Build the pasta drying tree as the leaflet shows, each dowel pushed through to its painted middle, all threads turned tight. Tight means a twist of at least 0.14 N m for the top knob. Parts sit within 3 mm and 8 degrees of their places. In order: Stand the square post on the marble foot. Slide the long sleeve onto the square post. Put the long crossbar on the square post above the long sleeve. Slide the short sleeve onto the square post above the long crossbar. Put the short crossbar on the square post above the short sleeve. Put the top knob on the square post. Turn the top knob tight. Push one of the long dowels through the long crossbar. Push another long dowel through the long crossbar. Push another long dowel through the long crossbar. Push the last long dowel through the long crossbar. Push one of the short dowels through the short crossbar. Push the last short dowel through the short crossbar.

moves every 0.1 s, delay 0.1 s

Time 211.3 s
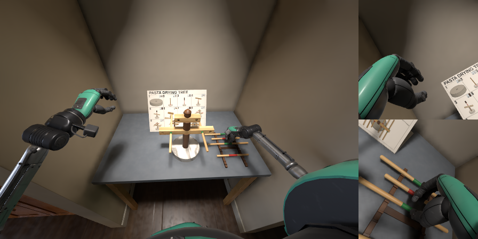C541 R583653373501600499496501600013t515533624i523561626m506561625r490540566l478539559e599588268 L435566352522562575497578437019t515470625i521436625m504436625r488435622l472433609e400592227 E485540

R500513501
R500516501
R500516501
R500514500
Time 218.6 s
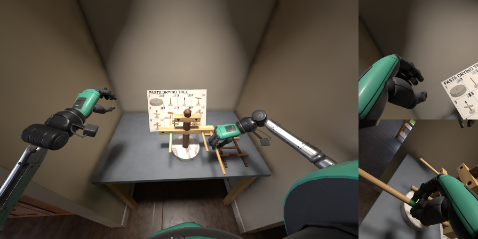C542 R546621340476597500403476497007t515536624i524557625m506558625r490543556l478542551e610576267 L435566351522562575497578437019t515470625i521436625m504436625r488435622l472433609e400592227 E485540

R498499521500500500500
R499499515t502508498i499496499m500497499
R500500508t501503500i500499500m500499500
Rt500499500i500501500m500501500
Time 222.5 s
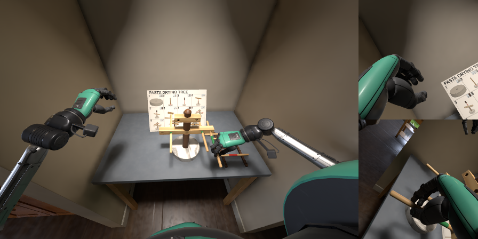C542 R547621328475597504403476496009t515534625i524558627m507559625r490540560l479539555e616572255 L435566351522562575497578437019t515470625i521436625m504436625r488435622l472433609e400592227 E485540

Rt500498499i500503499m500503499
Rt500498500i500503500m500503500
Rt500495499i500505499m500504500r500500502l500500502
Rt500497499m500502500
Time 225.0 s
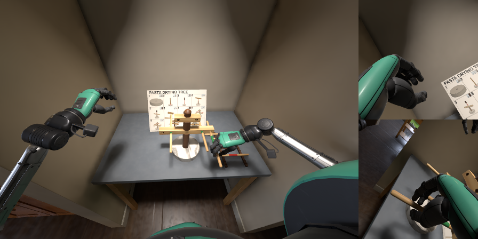C542 R547622328475597504403475496012t515533624i524561625m507560625r490540566l479539559e615573256 L435566351522562575497578437019t515470625i521436625m504436625r488435622l472433609e400592227 E485540

Rt500504500i500496500m500496500
Rt500499500i500495500m499500500
Rt500501500i500499500m500499500
Rt501506498i500499499m500498499r500500499
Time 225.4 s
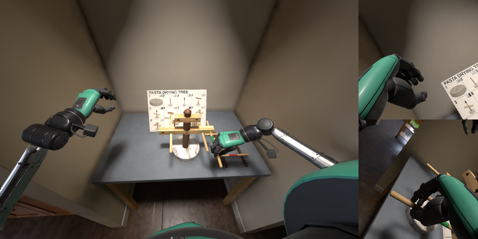C542 R547622328475597504403476496010t515533625i524557626m506559625r490540566l479539559e615573256 L435566351522562575497578437019t515470625i521436625m504436625r488435622l472433609e400592227 E485540

Rt501512496i499498498m500496498r500500497l500500498
Rt501512496i499496498m500495498l501500497
Rt501510497i499495499r500500497
Rm499494498r500500497l501501498
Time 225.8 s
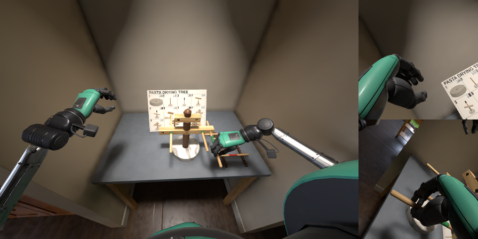C542 R547622328475597504403476496007t515536624i524558625m507559625r490540563l479539556e615573256 L435566351522562575497578437019t515470625i521436625m504436625r488435622l472433609e400592227 E485540

Rr500500497l500500498
Ri499495498r500500497l500500498
hold
Rr500501497l500501498
R500499500499500500500
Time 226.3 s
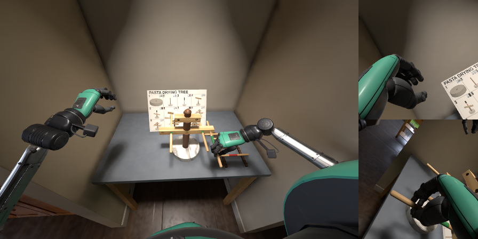C542 R547622328475597504403476496007t515535624i524558625m506558625r491540559l479540554e615573256 L435566351522562575497578437019t515470625i521436625m504436625r488435622l472433609e400592227 E485540

R500497500498500499500
R501496502497499499500r499501498l500501498
R501495505497499500500
R501496510498498500500
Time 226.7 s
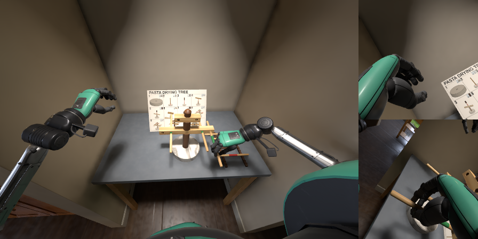C541 R547621329476597501403476496007t515535624i524558625m506558625r490541557l478541552e615572258 L435566351522562575497578437019t515470625i521436625m504436625r488435622l472433609e400592227 E485540

R501497516499498500500r500502499
R501499522499497500500
R500499525500497500500
R499500526500497500500
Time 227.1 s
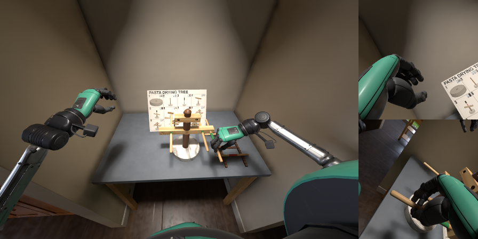C541 R547620335476597498403476493007t515535624i524558625m506558625r490543556l478541551e612574266 L435566351522562575497578437019t515470625i521436625m504436625r488435622l472433609e400592227 E485540

R499500527500498500500
R499500525500498500500
R499499521
R499499514501499500500
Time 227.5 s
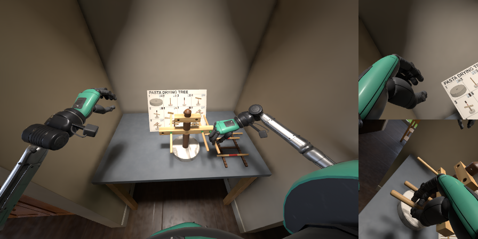C542 R547620346476597497404476490007t515535624i524558625m506558625r490543556l478541551e606577275 L435566351522562575497578437019t515470625i521436625m504436625r488435622l472433609e400592227 E485540

R500499507
hold
hold
R499500499500501499500
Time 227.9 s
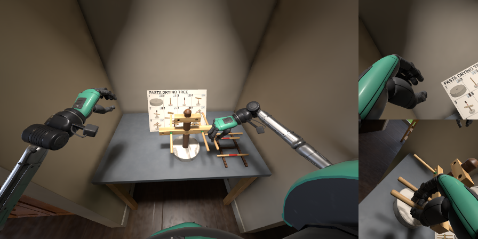C542 R547620348476597497404476489007t515535624i524558625m506558625r490543556l478541551e605577277 L435566351522562575497578437019t515470625i521436625m504436625r488435622l472433609e400592227 E485540

R499500500500502500500
R498501499501503500500
R498501499501504500500
R498500498501503500500
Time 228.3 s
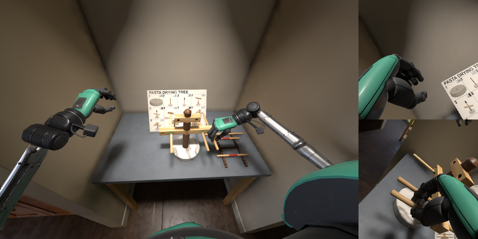C542 R546620348476597499403476492007t515535624i524558625m506558625r490543556l478541551e606577275 L435566351522562575497578437019t515470625i521436625m504436625r488435622l472433609e400592227 E485540

R499500497501502500500
hold
hold
hold
